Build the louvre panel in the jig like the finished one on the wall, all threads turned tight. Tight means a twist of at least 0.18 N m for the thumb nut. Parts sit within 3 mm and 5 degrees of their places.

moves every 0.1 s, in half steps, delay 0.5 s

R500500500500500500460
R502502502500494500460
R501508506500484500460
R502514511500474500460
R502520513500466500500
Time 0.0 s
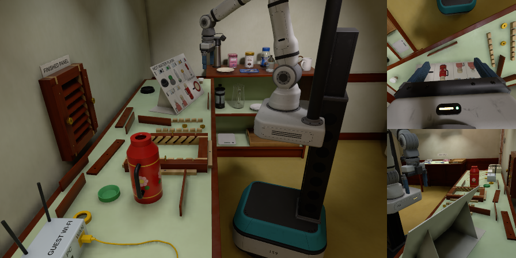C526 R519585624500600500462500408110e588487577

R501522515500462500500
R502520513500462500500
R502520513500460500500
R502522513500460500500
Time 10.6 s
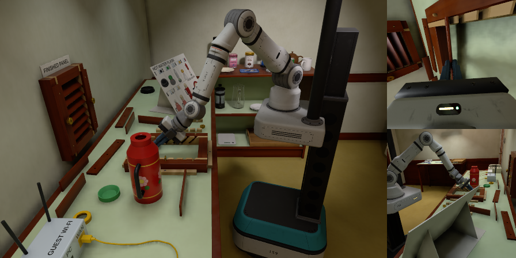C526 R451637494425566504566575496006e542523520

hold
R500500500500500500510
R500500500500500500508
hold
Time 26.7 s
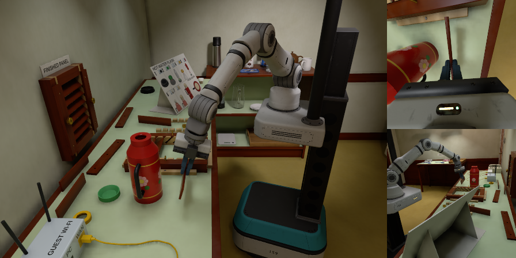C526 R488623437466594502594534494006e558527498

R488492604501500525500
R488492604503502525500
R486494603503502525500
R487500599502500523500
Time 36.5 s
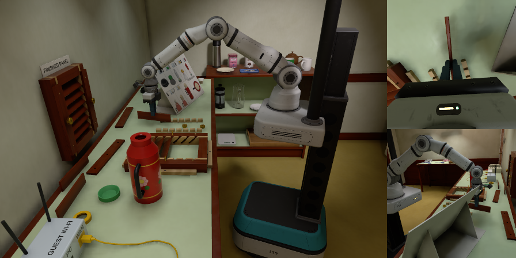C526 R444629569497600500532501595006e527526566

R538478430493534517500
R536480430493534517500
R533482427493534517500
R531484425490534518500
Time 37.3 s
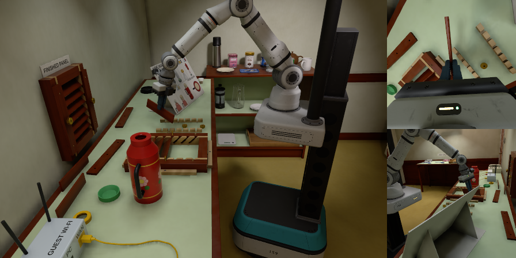C526 R459614540469595502570521568006e549504553

R520500418484532517500
R518504420482532517500
R520506420482530519500
R524506421482530519500
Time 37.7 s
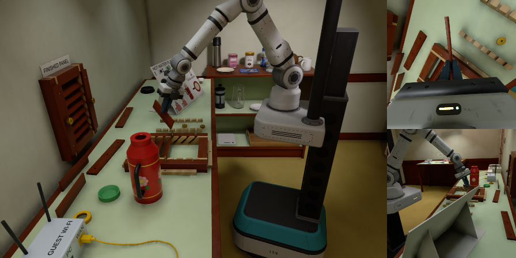C526 R464612525458591502579535550006e556501546

R533508427480530519500
R541510435480528519500
R559514450482524519500
R572522467484520519500
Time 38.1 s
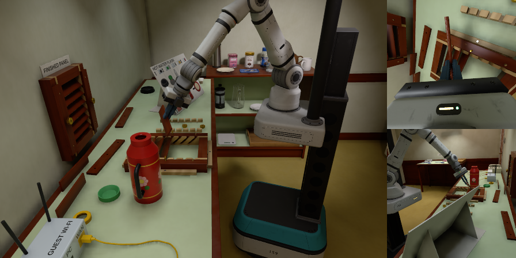C526 R467613508447585503582551526006e559501537

R568544485490512520500
R552564496498506522500
R523564498499502514500
R500548498499500506500
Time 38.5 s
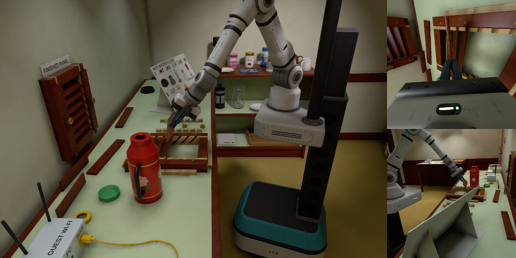C526 R478616493434575504575566501006e564502529

R494526501
hold
hold
hold
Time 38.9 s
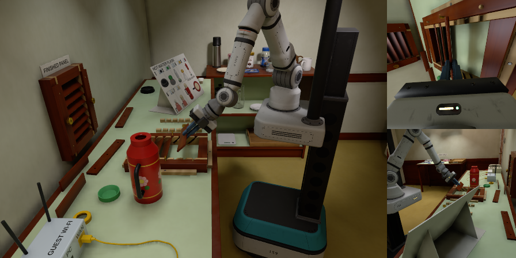C526 R487626491426567504567575496006e563506519

hold
hold
hold
hold
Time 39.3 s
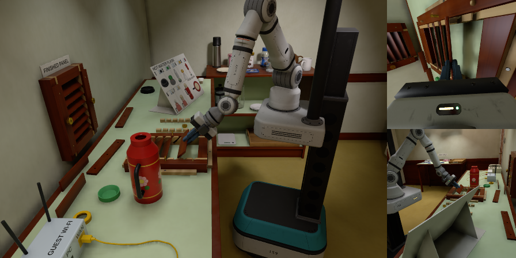C526 R486630491425566504566575496006e561509518

hold
R491508502
R483516505500500502500
R477520504
R477520502
R473522501
R469526502
R471526502
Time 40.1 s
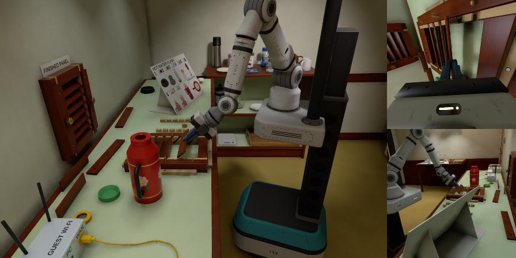C526 R484631492425566504566575496006e559510517

R475522501
R485512501
hold
hold
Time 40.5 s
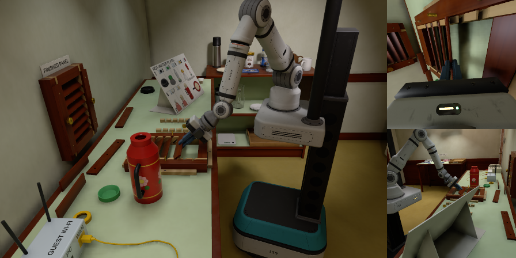C526 R480636492425566504566575496006e554515516

hold
R500500500502502500500
R500500500502502500510
R500500500500500500508
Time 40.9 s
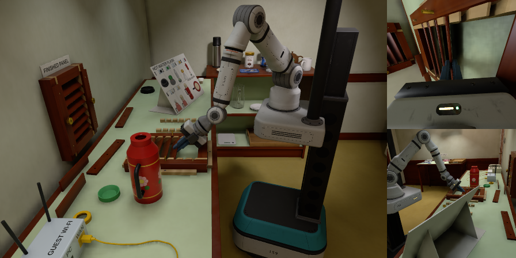C526 R475640492425566504566575496006e551518515

hold
hold
hold
hold
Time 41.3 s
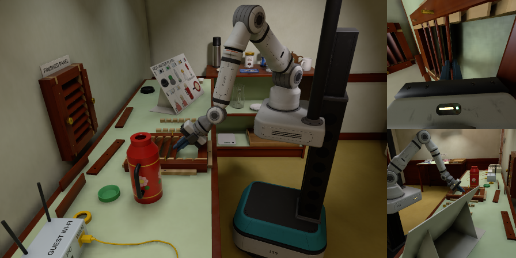C526 R475640492425566505566575496006e551518515

R515484499
R527464499
R527438499
R519422498
R511418498
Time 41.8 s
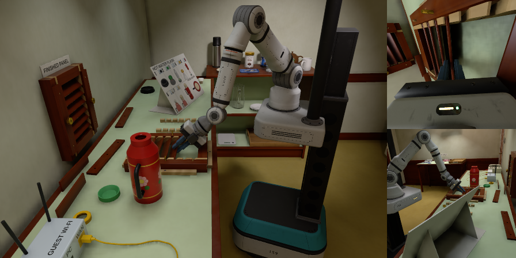C526 R475640492425566504566575496014e551518515

R504422499
R500440500
R500460500
R500480500
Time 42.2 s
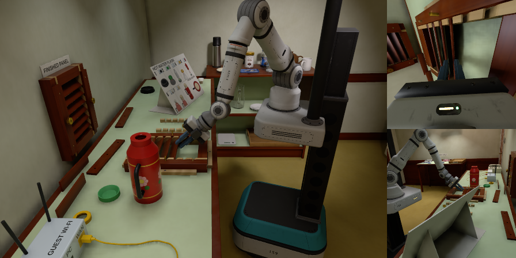C526 R480628492425566504566575496014e559509519

hold
hold
hold
B501500497
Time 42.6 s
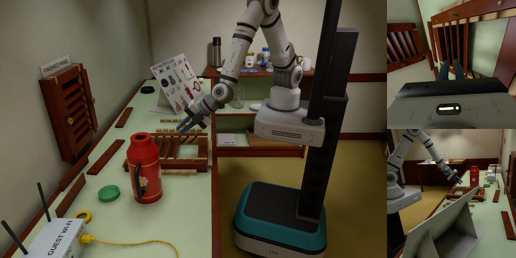C526 R481615492425566504566575496014e566502525

B506500486
B512500470
R495502503 B518500451
R497500504 B522499434
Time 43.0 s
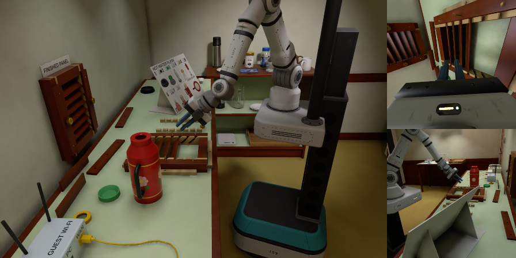C526 R481614492425566505566575496014e567501526

B526498418
R497500506 B528498406
B529497397
B529496395
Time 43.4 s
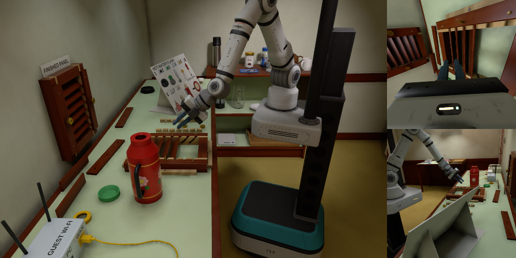C526 R472614504425566509565575492014e561501530

B527495398
B523495407
B521492426
B516490446
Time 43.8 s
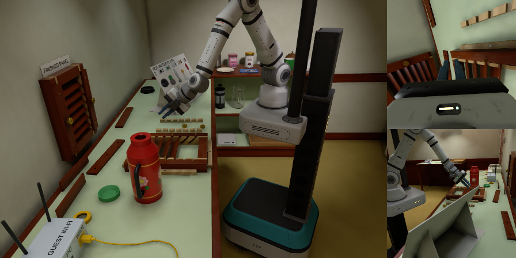C526 R453614539428566523563575480014e546501548

R503500496 B509490465
B503488484
R502498498 B497487494
R501498496 B491487489
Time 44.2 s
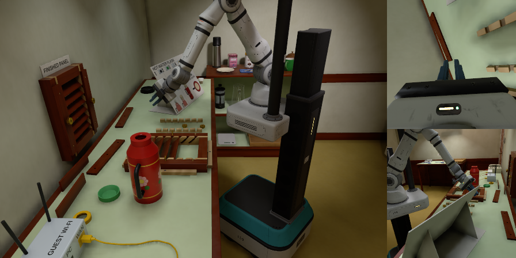C526 R442614579435566537557575467014e534501568

B485487481
R502500500 B478488469
B472489456
R502498500 B467490441
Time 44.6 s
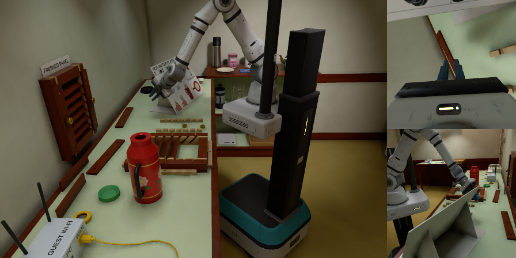C526 R441614584436566540556575465014e532501572

R500500502 B462492428
R499500504 B456493417
B451495409
B447497403
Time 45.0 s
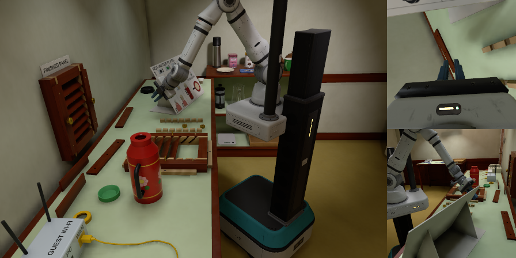C526 R446614579437566541555575464014e537501566

B443498397
R500500500 B440500392
B438502389
R502500502 B436504387
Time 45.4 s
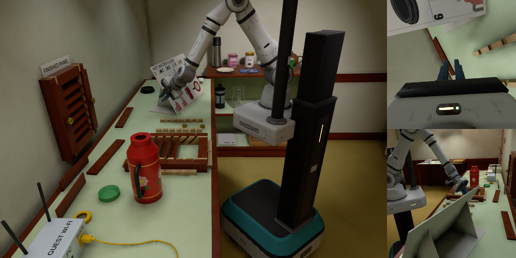C526 R458614581441566547552575459014e547501559

B435506389
R498500498 B435507394
B438506400
B439508402
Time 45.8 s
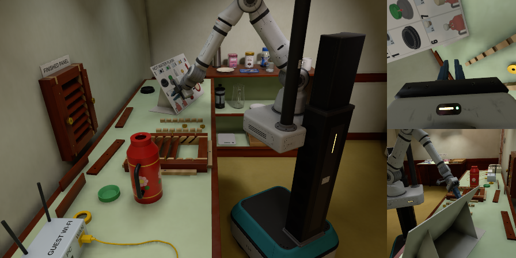C526 R478614586451566557543575450014e559501549

B441510407
B445509415
R502500502 B448510422
B449513434
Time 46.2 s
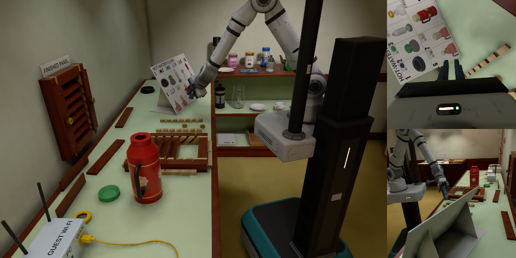C526 R500614590463566566532575442014e572501537

R491500492 B455509448
R502498500 B463508460
B468509470
R493502497 B474509480
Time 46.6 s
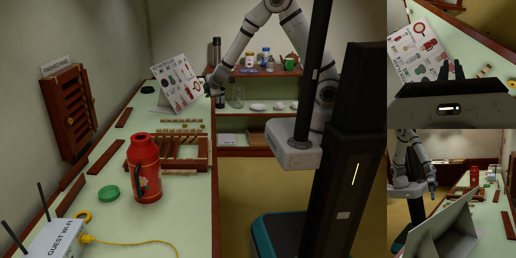C526 R520614592476566571520575437014e582501524

B479508486
R502500502 B485509492
B491509497
B496509499
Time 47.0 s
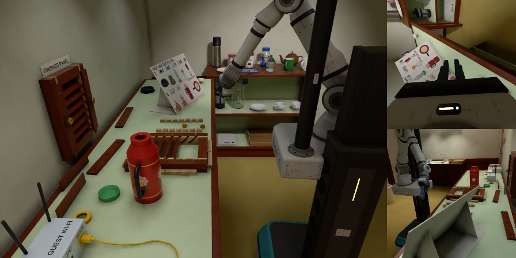C526 R535614589487566574511575435014e587501513

B496509502
B492509507
B485509515
B479509526
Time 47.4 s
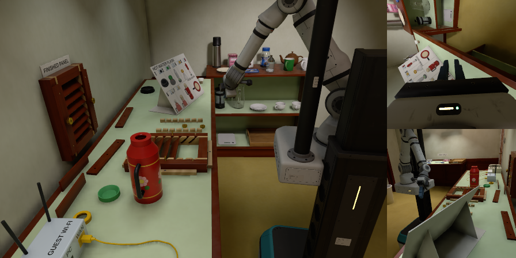C526 R538614585490566575509575435014e588501508

R499500496 B473508540
B467506555
R497498495 B462505569
B457504581
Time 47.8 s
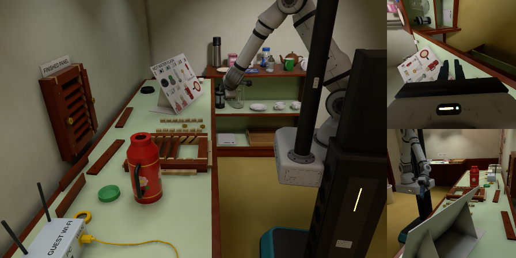C526 R538614581490566574509575435014e587501504

R498500500 B453502590
B449501596
R498498498 B447500600
R498500498500498500500 B445498604
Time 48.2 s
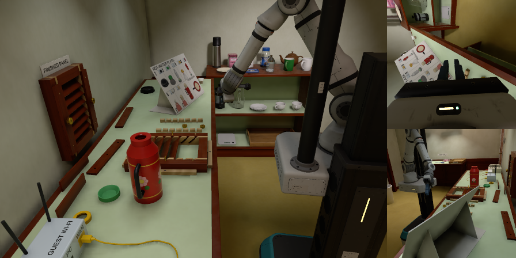C526 R530614564487566574512575435014e583501489

R500500498 B444496605
B443495605
B442494604
B441492601
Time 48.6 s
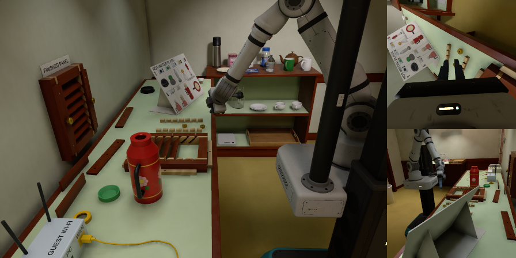C526 R510614522475566571522575438014e576501461

B443493595
B445492590
B446490583
R506494499 B451491575
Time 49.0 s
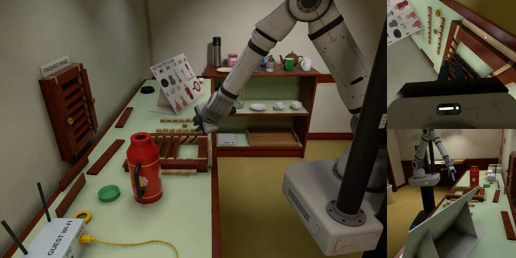C526 R495614472461566564535575444014e572501425

R497502504 B455490568
R497504504 B457488551
R508494502 B462490539
R497502504 B469490529
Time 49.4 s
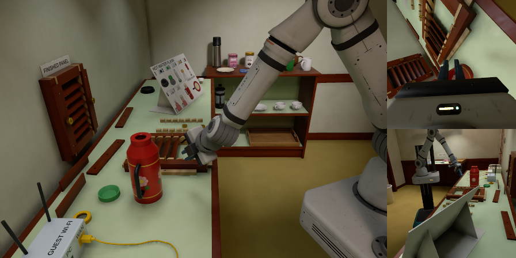C526 R490613421449566555545575452014e574501390

R495506505500502500500 B473489516
B479489511
R500500502 B486489506
B492488500
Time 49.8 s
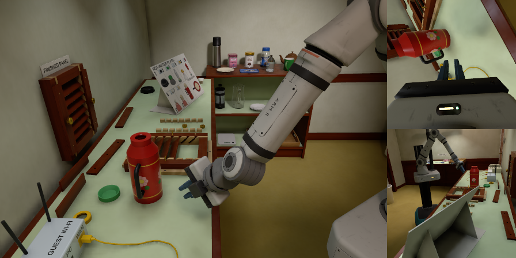C526 R490613383441566547552575459014e579501362

B498488499
B504488504
B512488513
B519489526
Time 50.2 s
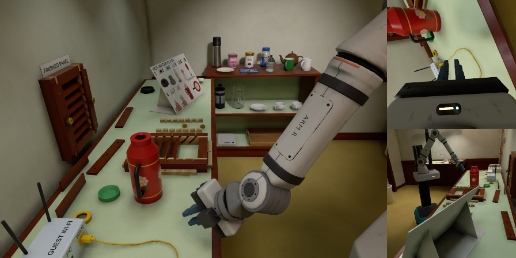C526 R493614367439566544553575462014e583501351

B526490543
R498500498 B532492558
R501500496 B538493572
B544495583
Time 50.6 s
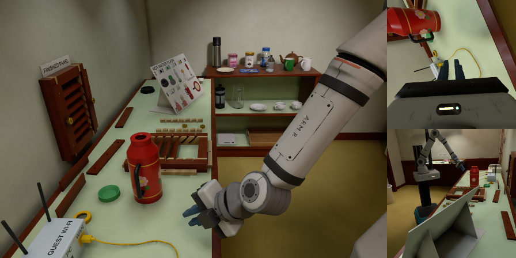C526 R492614373439566545553576461014e582501354

R498500498500498500500 B549497592
B553500599
B556502604
R500500498 B558504605
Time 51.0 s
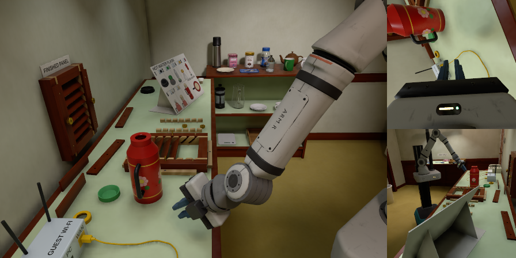C526 R482614374437566541555575464014e575501361

B560507603
B559508598
B559510593
B555510582
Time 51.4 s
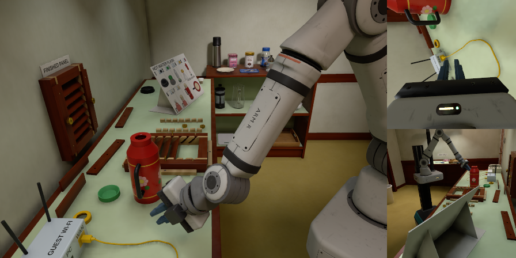C526 R468614366431566530560575473014e562501367

B549511570
R502498500 B543512557
R500500502 B537514540
B531515528
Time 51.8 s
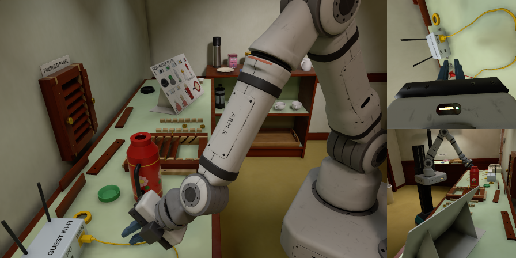C526 R455614349426566515564575486014e547501369

R500498502500502500500 B524515519
B518516509
R500500502 B510516501
hold
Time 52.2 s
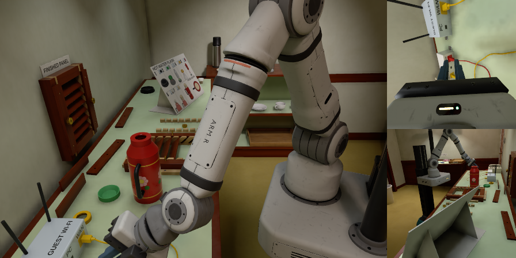C526 R449614336425566504566575496014e535501370

hold
hold
R500500498
hold
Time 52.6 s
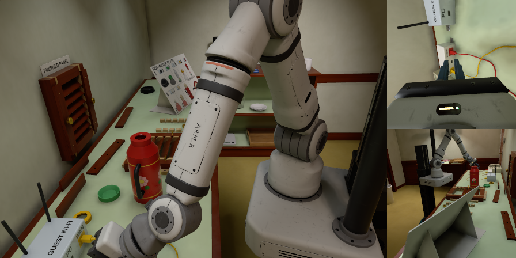C526 R445614331425566500566575500014e529501370

R502500500
hold
hold
R498496502500500500518 B500500500
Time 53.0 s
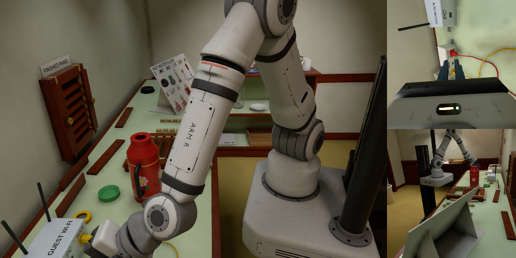C526 R444614332425566500566575499014e528501370

R491476506499500496500
R479454516498500489500
R472434531499500484500
R460428547500500482500
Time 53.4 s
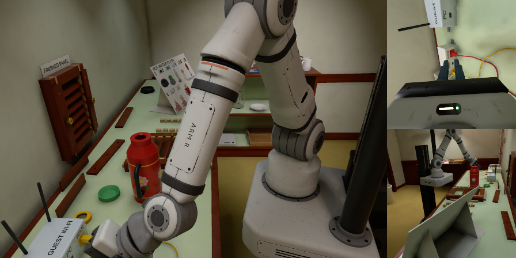C526 R444614332425566500566575499014e528501370

R447440565498500479500
R446454577500502480500
R447468583500502480500
R446480589500500480500
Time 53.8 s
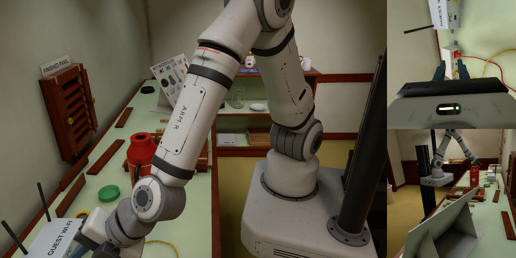C526 R439604338431572500572569499032e530497378

R447490594500500480500
R449498594500500480500
R451504594500500480500
R451510594500502480500
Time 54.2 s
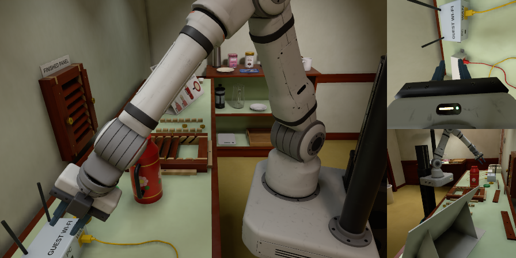C526 R430595352441581501581559497032e530494388

R451512594500502480500
R453514595500500480500
R453518595500500480500
R453520595502502480500
